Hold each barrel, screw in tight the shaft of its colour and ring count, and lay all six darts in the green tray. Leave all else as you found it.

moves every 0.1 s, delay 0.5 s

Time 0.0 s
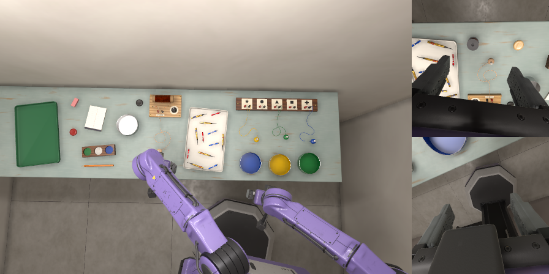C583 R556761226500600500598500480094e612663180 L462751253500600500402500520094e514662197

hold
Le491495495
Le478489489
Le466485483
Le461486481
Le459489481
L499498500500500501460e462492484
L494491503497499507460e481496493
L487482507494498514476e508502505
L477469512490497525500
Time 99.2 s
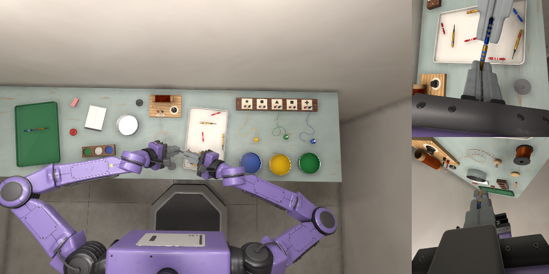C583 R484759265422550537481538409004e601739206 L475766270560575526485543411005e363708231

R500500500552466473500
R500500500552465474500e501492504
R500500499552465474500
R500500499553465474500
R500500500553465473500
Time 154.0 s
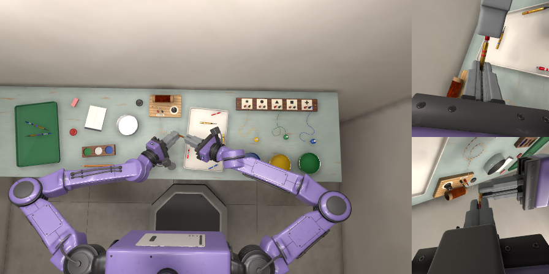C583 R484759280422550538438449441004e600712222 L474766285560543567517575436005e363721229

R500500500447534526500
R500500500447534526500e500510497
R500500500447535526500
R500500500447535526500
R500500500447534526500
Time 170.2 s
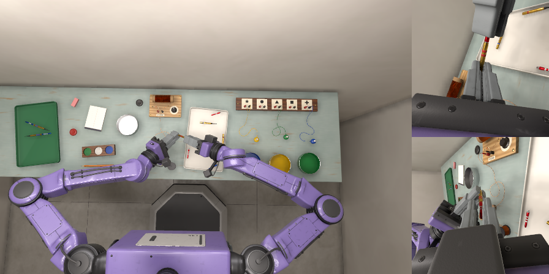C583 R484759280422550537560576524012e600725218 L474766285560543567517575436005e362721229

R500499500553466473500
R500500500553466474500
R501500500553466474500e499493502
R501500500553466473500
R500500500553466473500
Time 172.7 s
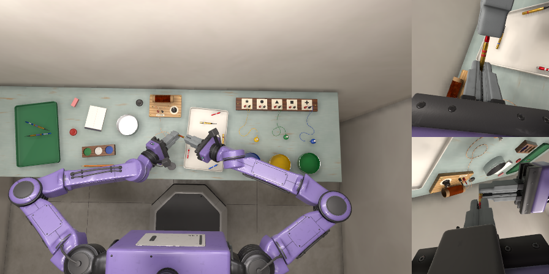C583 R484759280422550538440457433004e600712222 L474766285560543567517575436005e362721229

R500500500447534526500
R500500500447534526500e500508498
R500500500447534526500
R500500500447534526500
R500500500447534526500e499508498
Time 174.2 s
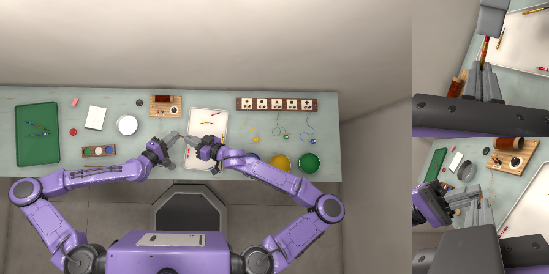C583 R484759280422550537562559552004e600724218 L474766285560543567517575436005e362721229

R500500500448534527500
R500500500451532525500e499507497
R500500500466522517500
hold
hold
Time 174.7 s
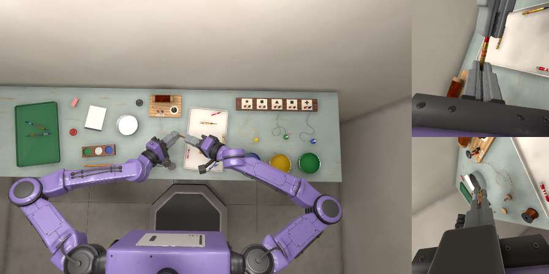C583 R484759280422550537530583453004e600727217 L474766285560543567517575436005e363721229

hold
R500500500518489491510
R500500499535478483509
R500499499546470477500e501496501
R500499500548469476500
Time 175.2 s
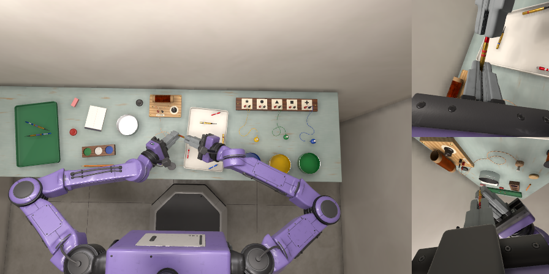C583 R484759280422550537480537409004e599729217 L474766285560543567517575436005e363721229

R500500500549469476500
R500500500548469476500
R500500499548469476500e500495502
R500499500548469476500
R500500500548469476500
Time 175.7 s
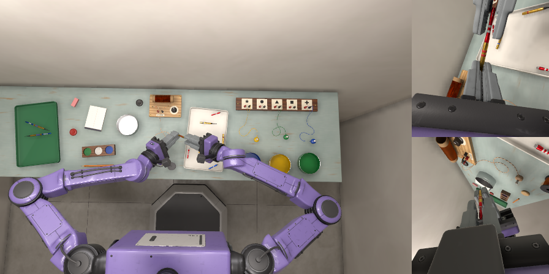C583 R484759280422550538508568427013e600728217 L474766285560543567517575436005e362721229

R500500500548469476500
R500500500548469476500e500495502
R500500500548469475500
R500500500548469475500
R500500500549469476500e500496501
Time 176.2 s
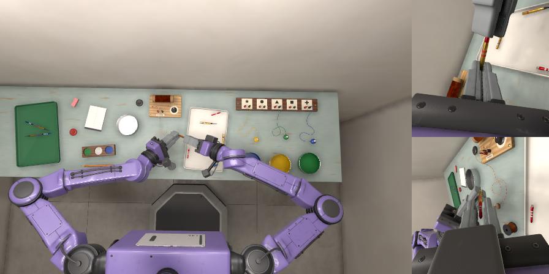C583 R484759280422550538557582511013e600725218 L474766285560543567517575436005e362721229

R500500500548469476500
R500500500548469476500
R500499500548469476500e500494502
R500500500548469476500
R501500500548469476500
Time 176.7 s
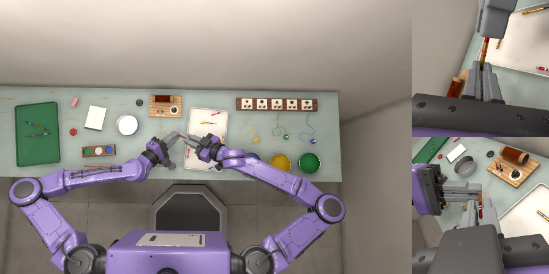C583 R484759280422550538551517584013e600722219 L474766285560543567517575436005e362721229

R501500500546471477500
R500500500531480484500
hold
hold
R500500500500500500500
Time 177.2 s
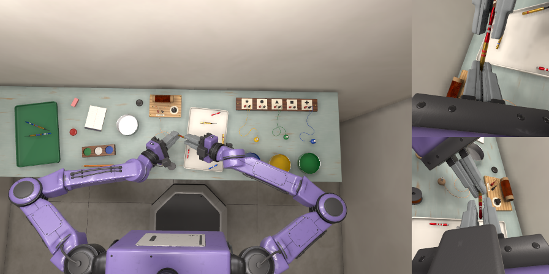C583 R484759280422550537496437577013e600720220 L474766285560543567517575436005e362721229

hold
hold
R500500499481512510487e501507497
R500500499461525520500
R500500500449533525500
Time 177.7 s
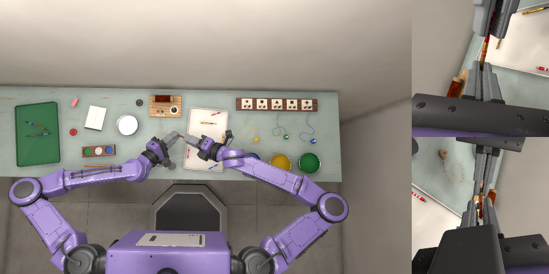C583 R484759280422550538463415538013e600717220 L474766285560543567517575436005e362721229

R500500500447534526500
R500500500447534526500e501508497
R500500500447534527500
R500500500447534526500
R500500500447534526500
R500500500447534526500e500508497
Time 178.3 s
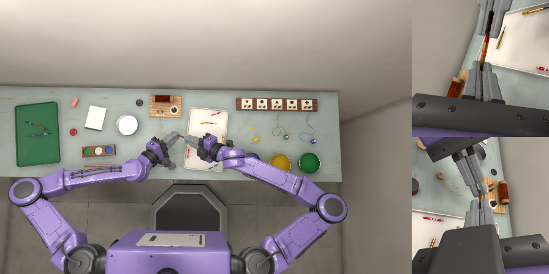C583 R484759280422550538500440580004e600720220 L474766285560543567517575436005e362721229

R500500500447534527500
R500500500447534527500
R500500500447534526500
R500500500447534526500e499507498
R500499500447535526500
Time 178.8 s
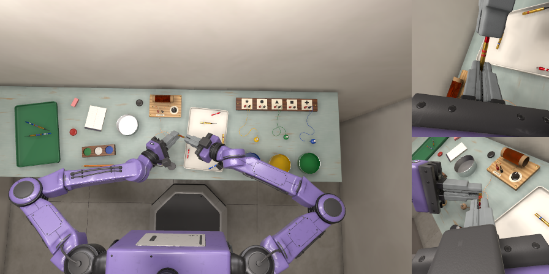C583 R484759280422550537556531577004e600722219 L474766285560543567517575436005e362721229

R500500499447535526500
R500500499447534527500e499508497
R500500500447534527500
R500500500450532525500
R500500500467522516500
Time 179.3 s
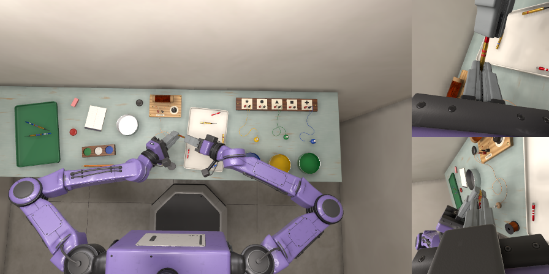C583 R484759280422550537549586487004e600725218 L474766285560543567517575436005e362721229

R500500500485510508500
hold
hold
hold
R500500500493505503500
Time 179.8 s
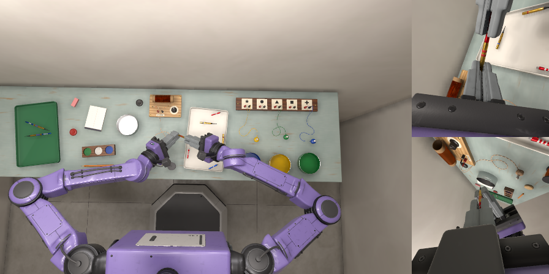C583 R484759280422550537489547413004e600729217 L474766285560543567517575436005e362721229

R500500500487508506500
R500500500489507505500
hold
R500499500499501501500
hold
